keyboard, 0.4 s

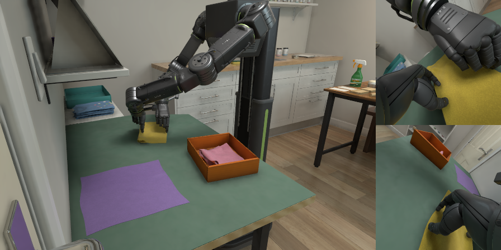R -106 423 1025, 0 100 1, 15 1 -99, 18, tips 12 17 104, 13 60 105, 5 36 62, -8 34 56, -18 32 50. L -214 416 1014, 0 100 3, 11 3 -99, 19, tips 12 -17 104, 13 -61 105, 5 -37 63, -8 -34 56, -18 -33 50. Base. Camera 435, 0 37 93, 100 1 0

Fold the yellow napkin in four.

L> f2 x1
